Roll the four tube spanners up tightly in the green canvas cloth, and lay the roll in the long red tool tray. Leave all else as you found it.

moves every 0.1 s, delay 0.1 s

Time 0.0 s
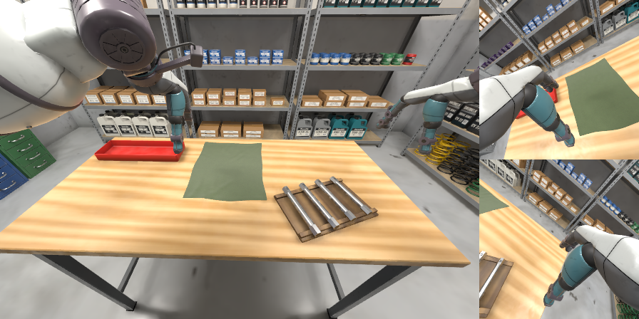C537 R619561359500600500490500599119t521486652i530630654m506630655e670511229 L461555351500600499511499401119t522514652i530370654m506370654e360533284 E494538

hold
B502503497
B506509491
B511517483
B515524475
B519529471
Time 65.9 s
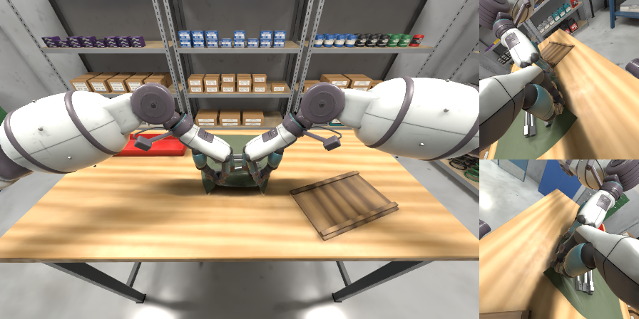C542 R515594334500600500400500500000t520555652i535558654m505564654e642543289 L482595334499600500400499501000t520445650i529433653m506436652e358560288 E500542

R500500500i499482492 L500500500500500500500i499512495
hold
Lm500505498
hold
Lt501508503i499498501m499498502
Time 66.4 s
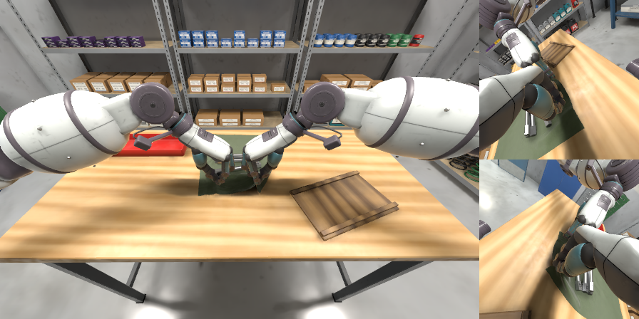C542 R515594334500600500400500500000t517556652i530563655m505567656e642543289 L482594334500600500400500500000t520443650i531434653m506435652e358560287 E500542

Lt501505503i499501501m500500502
hold
Lt501503501i500501500m500499500
R500501500 L499501500t501505501i500498500m500496500
R500503499 L499502499t501515501i500487501m500485501
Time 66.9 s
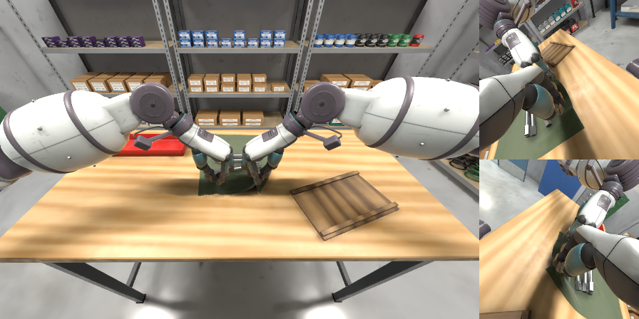C542 R515594334500600500400500500000t517556652i530563655m505567656e642543289 L482594334500600500400500500000t520449653i530433655m506435654e358560287 E500542

R500504499 L499503498t501526501i500478501m500480501
R501505498e502499498 L499503498t500527500i500475500m500478500
R501506498e502499498 L499503498i500482499m500484499
R501506498 L498503497m500489499
R501506498 L498503497m500494500
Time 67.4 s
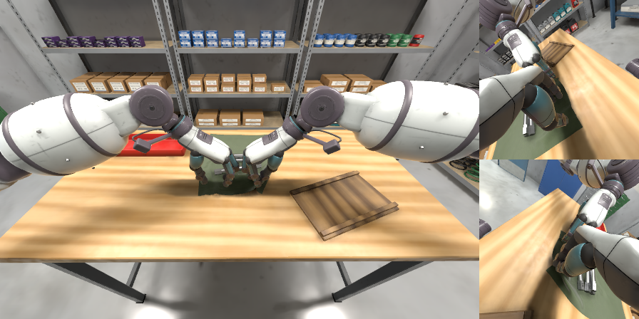C542 R515596334500600500400500500000t517556652i530563655m505567656e642543289 L481596334500600500400500500049t521478653i530407655m506410654e357561287 E500542

R501506498 L499503498
R501505498 L499503498
R502505498 L499503498
R501505498 L499502498
R501505498 L499502499
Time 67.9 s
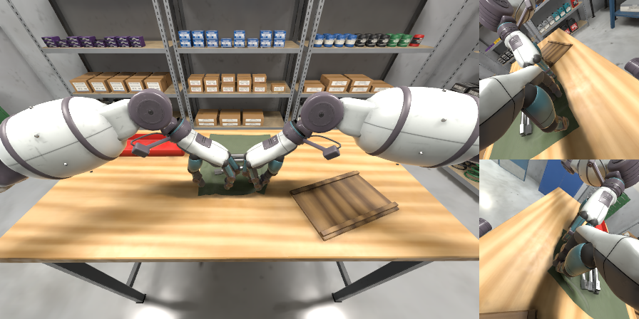C542 R515599333500600500400500500000t517556652i530563655m505567656e643544288 L480597332500600500400500500056t521481653i530404654m506404654e356562285 E500542

R500504499 L499502499
R500503499 L499501499
R500503499 L499501499
R501503499 L499501499
hold
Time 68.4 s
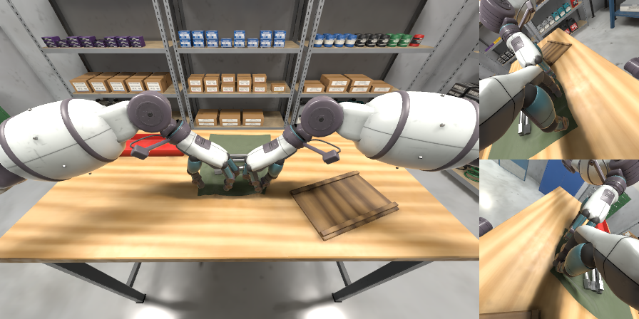C542 R516601332500600500400500500000t517556652i530563655m505567656e643545287 L480598332500600500400500500056t521481653i530404654m506404654e356562285 E500542

hold
hold
L500504500
L500510500
L500513500
L500512500
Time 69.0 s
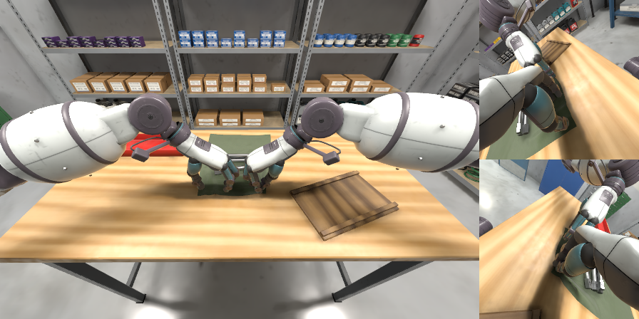C542 R516601332500600500400500500000t517556652i530563655m505567656e643545287 L480600332500600500400500500056t521481653i530404654m506404654e355563284 E500542

L500509500
L500507500
Lt501499500
L499505500500500500500
hold
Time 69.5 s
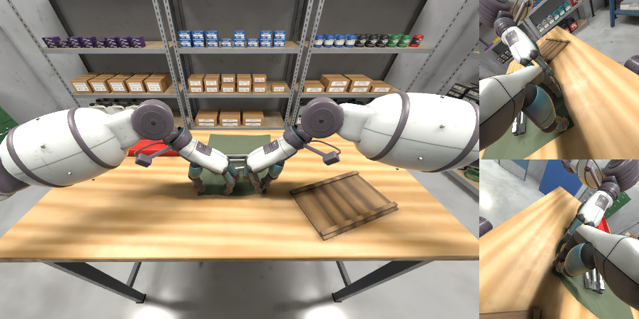C542 R516601332500600500400500500000t517556652i530563655m505567656e643545287 L480603332500600500400500500057t521481653i530404654m506404654e355564284 E500542

hold
hold
L500505500t501496500i500503500m500503500
L501505500t501493500i500507500m500507500
L502504500t501490500i500510500m500510500
L503504500t500488500i500511500m500511500
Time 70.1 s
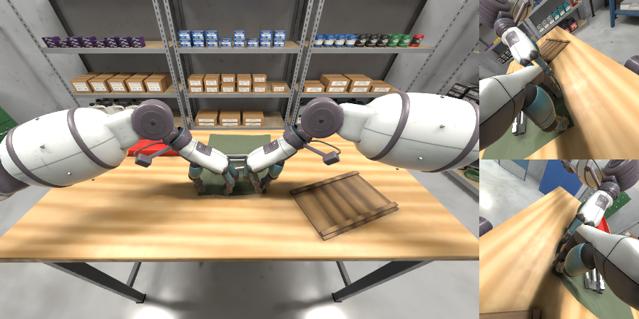C542 R516601332500600500400500500000t517556652i530563655m505567656e643545287 L480603332500600500400500500054t521480653i530405654m506406654e355564284 E500542

L503505500t500489500i500511500m500506500
L503505500t500490500i500505500m500505500
L503504500t500496500i500505500m500504500
L503505500t500495500i500504500m500503500
L503504500t501494498i500505499
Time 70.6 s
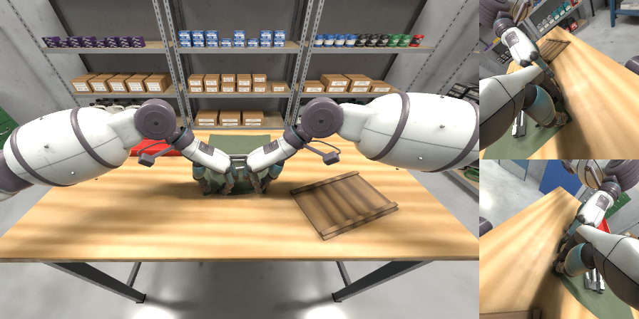C542 R516601332500600500400500500000t517556652i530563655m505567656e643545287 L482603332500600500400500500032t521470654i530416655m506418654e356564285 E500542

L503504500t502483496i500511497m500504498
L503504500t503476493i500516495m500508497
L503504500t502482495i500513497m500506498
Lt500492498i500507498
L500502500500500500500t499503502i500502500m500501501
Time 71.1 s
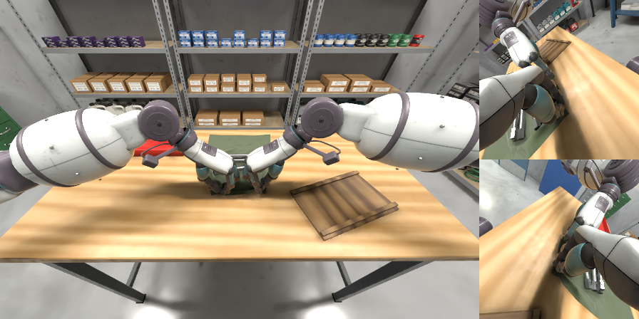C542 R516601332500600500400500500000t517556652i530563655m505568656e643545287 L484603331500600500400500500000t524447648i530428652m506426652e358565286 E500542

Lt499506503i500500501m500500501
Lt499507503i500499501
Lt499506502i500499501m500500501
Lt499505502i500498501
Lt500499500i500502500m500502500
L501503500t501490497i500508498m500505499
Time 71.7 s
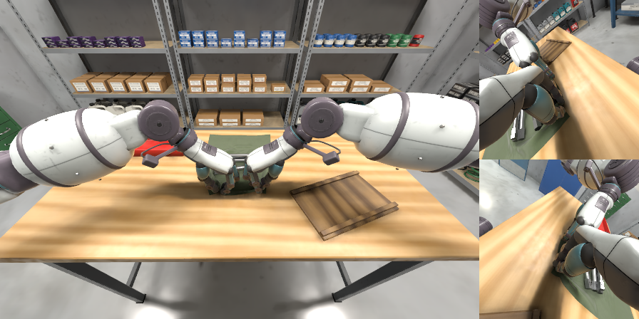C542 R516601332500600500400500500000t517556652i530563655m505568656e643545287 L484603332501600500400501500006t522454651i530428653m506426653e358565286 E500542

Lt502482493i499513495m500507497
L501503500t502483494i499513496m500506498
L501503500m500504499
L502503500i500512496
Lt502485494i500513495m501503499
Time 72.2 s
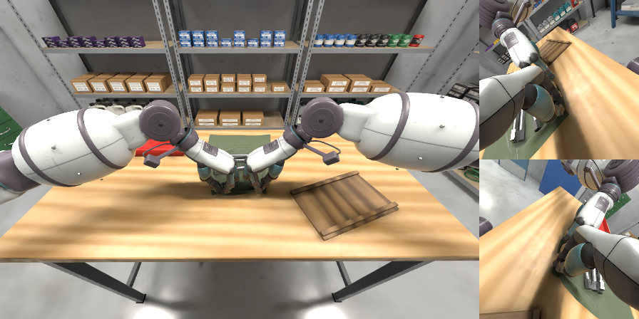C542 R516601332500600500400500500000t517556652i530563655m505568656e644545287 L485603332501600500400501500000t522449650i529431653m506433652e358566286 E500542

Lt502484494m501503499
hold
Lm500503499
Li500513495
R499497502 L499498502t502484494
R497490505 L497489505
R495484508 L496481507t502484494i499514495m500503499
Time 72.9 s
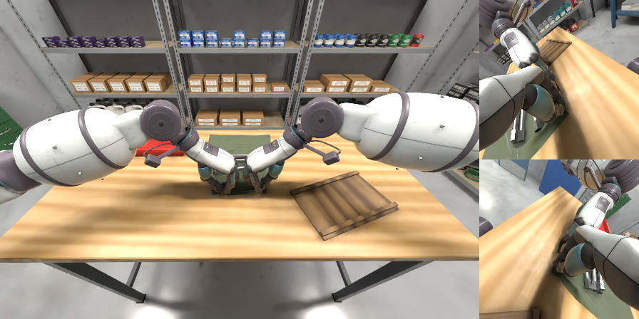C542 R516601332500600500400500500000t517556652i530563655m505568656e643545287 L485603332500600500400500500000t522448650i530431653m506434652e358565287 E500542

R495483508 L495478507
R497488505e496492505 L497483504m500504499
L499492502500500501500t503483493i499515494
Lm500504498
R500500500 L500499500t503482493m500504498
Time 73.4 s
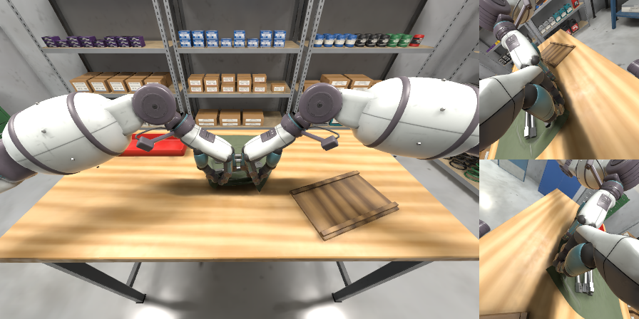C542 R514594335500600500400500500000t517556652i530563655m505568656e641542290 L483595334500600500400500500000t521448651i530431653m506434652e359562288 E500542

hold
hold
hold
Lm501505498
hold
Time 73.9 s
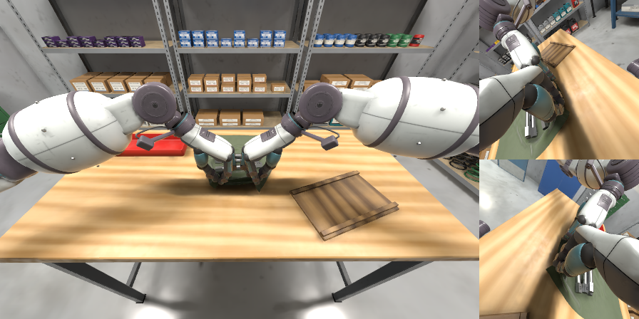C542 R514594335500600500400500500000t517556652i530563655m505567656e641542290 L483594334500600500400500500000t521448651i529431654m506434652e359562288 E500542

R500499501499500500500 L500500501499500500500
R501495508494500500500 L499494509494500500500
R501490517489500500500 L499488518489500500500
R501486525484500500500 L500485526484500500500e519494521
R501486530482500500500 L500485530482500500500
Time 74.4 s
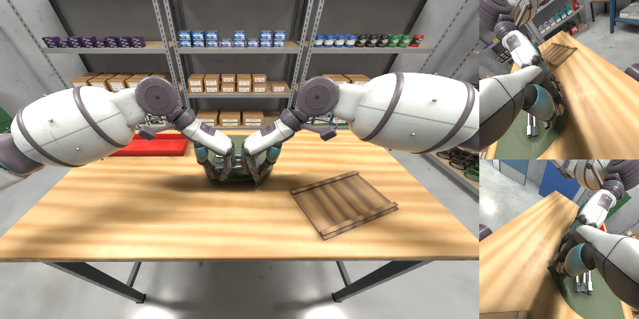C542 R514592338500600492400500500000t517556652i530563655m505568656e639542293 L483592338500600492400500500000t521448651i529431654m506434653e361562292 E500542

R500486531481500500500 L499485532481500500500i500516494
R500488531480500499500e470501526 L499488531481500501500
R500490531481500499500e469501525 L500490531481500501500
R500493530481500499500e469503523 L500492530481500501500
R501498528481500500500e468506522 L500497528481500501500t503481493
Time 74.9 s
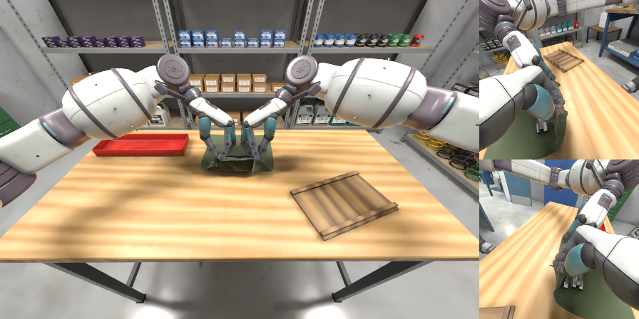C542 R514585352500591459400500500000t517556652i530563655m505568656e625543305 L483584352500591459400500501000t522448651i530432654m506434653e376560305 E500542

R501501527481500500500 L500501527482500501500
R500504525481500499500 L500504526482500501500
R499506524481500499500 L500505524481500500500m500506497
R500508522481500499500 L500508523481500500500i499517493
R500510521482500499500 L500510521482500501500t503481492e537503516
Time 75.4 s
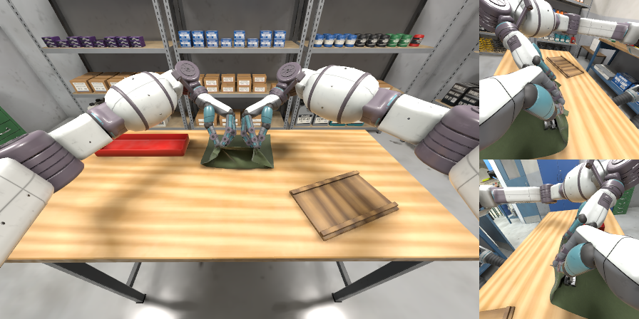C542 R514584365499571430400499500000t517556652i530563655m505568656e606549316 L483584365500571430400500500000t522447651i531432654m506434653e394562315 E500542

R500512518483500500500 L500511518484500501500e535502515
R500511515486499500500 L500511515486500501500i498516494e533503512
R500510511489499499500 L500510512489501500500e529504509
R500507508492499499500 L500507508493501500500
R500505504 L500504504497501501500m500506498
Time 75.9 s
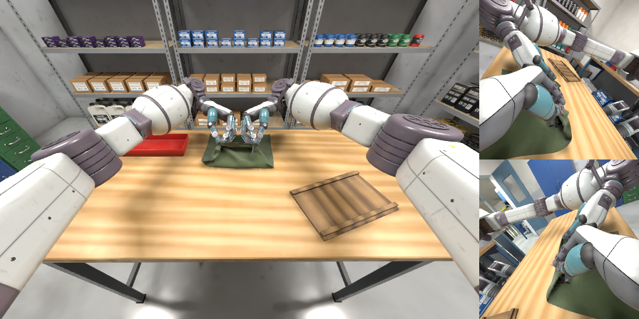C542 R514588373499549413400499500000t516556652i530563655m505568656e588556323 L483588373500548412400500500000t522448651i531432654m506435653e412564321 E500542

R500501501499500500500
Li498516493
L500500500500500500500t503480492i498517493m501506497
hold
hold
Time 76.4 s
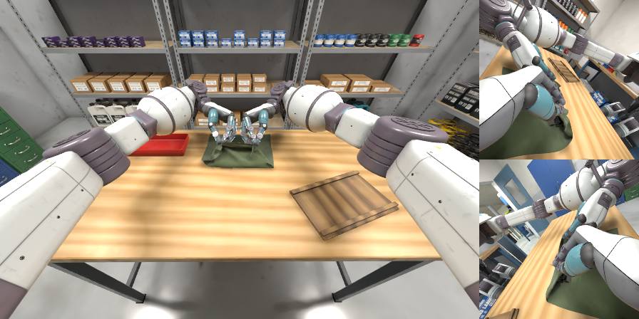C542 R514589374499545411400500500000t516556652i530563655m505568656e585557324 L483589374499546411400499501000t522448652i531433654m505435653e415564323 E500542

hold
R503500502 L497500501
R505501504t507513494i499490495m501494495 L495501503t502488495i498509496m500500499
R506502504t505489500i500511501m501512499 L494501505t500510500i499490500m500485501
R507502504t505471502i500526501m501528500 L493502505t500529502i499480500m500474501
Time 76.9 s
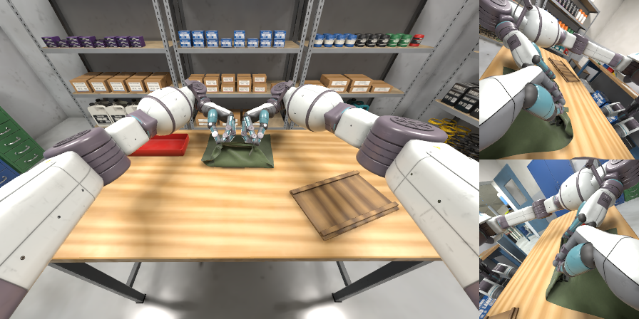C542 R515589375499545411400500501000t516556652i530563655m505568656e584557324 L482589375499545411400500501000t522448652i531432655m506435653e415564323 E500542

R507502504t505465502i499531500m501523500 L493501504t500534502i500473500m500478501
R505501505t501472501m500516499e494496502 L494501504m500483500e503493502
R505501505i500512499m500506499 L495501504t500511500m500491500e503489503
R506500504m500503499 L495501504t500503500i500497500m500494500e502488503
R506501504t500499500 L495501504e502488503
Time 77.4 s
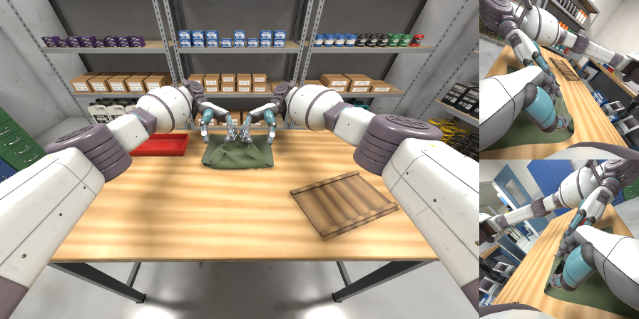C542 R518590377499545411400500501054t521521653i530595655m506595655e582556324 L479590377499545411400500501054t521480653i530404655m506406654e417562324 E500542

R506498504501500500500 L494498505501500500500e501487503
R505488505505500500500 L494489506505500500500e496484502
R506478506510500500500 L494478506510500500500e487479500
R507469507515500500500 L494468507515500500500e481474498
R508466509517500500500 L493466509517500500500e481472497
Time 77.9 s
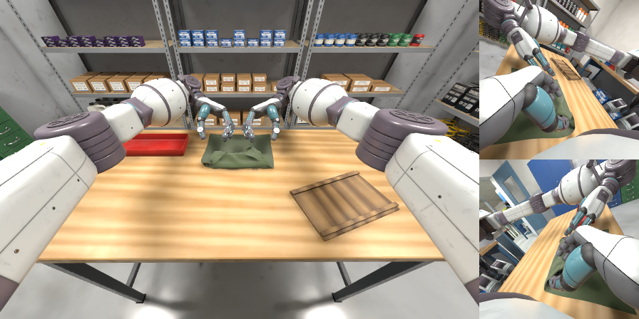C542 R521586379499551414400500501056t521520653i530596655m506596654e584552324 L476586380499551414400500501057t521481653i530403655m506404654e415554324 E500542

R507472512519500500500 L493472511518500500500e483474497
R506483514519500500500 L494484514519500500500e484479495
R505496516519500500500 L496496516519500500500
R505503518519500500500 L497503518519500500500
R504508518519500500500 L498508518519500499500
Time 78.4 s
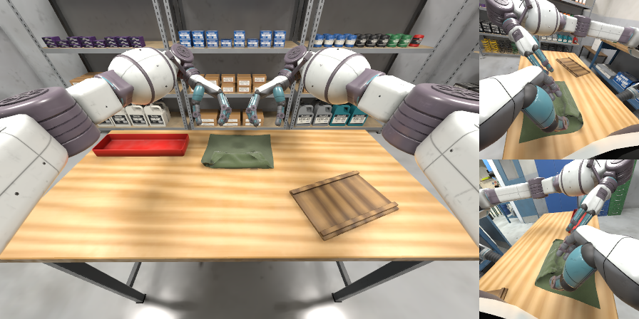C542 R525576387500577436400500500056t521520653i530596655m506596654e592540323 L473576388499576435400499501057t521481653i530403655m506404654e407542323 E500542

R504509518519500500500 L498508518519500499500
R504509517519501500500e517493494 L498509518519500500500
R503508517519501500500 L499509517519500500500
R504509517519500500500 L499509517519500500500e483497492
R503510517519500500500 L498510517519500499500e481499491
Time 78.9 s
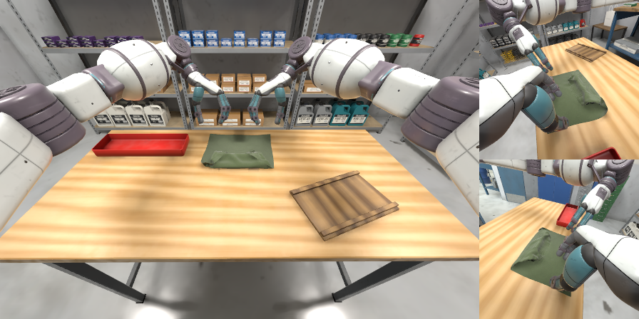C542 R527581398500594465400500501056t521520653i530596655m506596654e599537320 L472581398499593464400499501057t521481653i530403655m506404654e401541321 E500542

R501512515518500500500 L500512515518500499500e482502492
R499515512516500501500 L503516512516500500500
R493519507512500501500 L509519507513500500500
R489522503509500500500 L512522503509500500500
R487521500506500500500 L512522500506500499500
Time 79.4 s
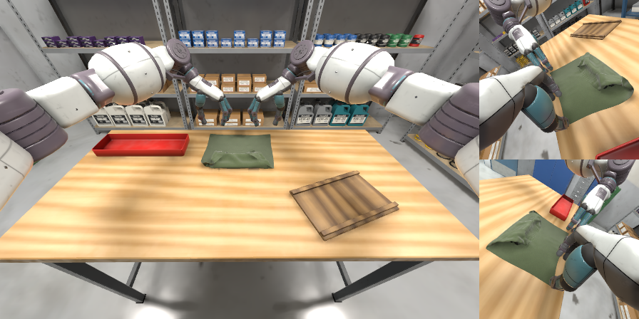C542 R527589406500600493400500500056t521520653i530596655m506596654e606539317 L473589406499600494400499501057t521481653i530403655m506404654e393542318 E500542

R490517499504500500500 L510517500504500499500
R494509499 L506509499
hold
hold
L500500500
